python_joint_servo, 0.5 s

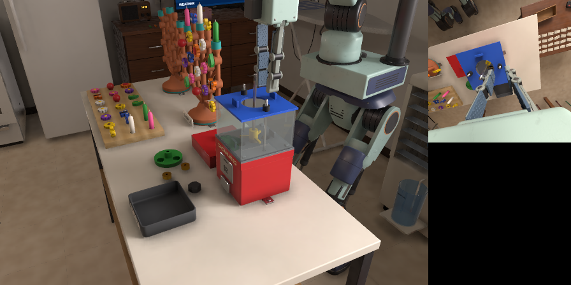R joints -21 31 4 72 -2 76 34, 550 228 309, 1 1 -100, 16 99 1, 30. Torso joints 308. Base. Camera 1033 771 578, -46 -73 -51, -84 55 -3
arm.servo_j([-0.373, 0.545, 0.062, 1.251, -0.032, 1.333, 0.597])
arm.gripper.move(0.030)
torso.move(0.308)
base.move(0.000, 0.000, 0.000)

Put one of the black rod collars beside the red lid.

arm.servo_j([-0.375, 0.563, 0.061, 1.288, -0.034, 1.282, 0.598])
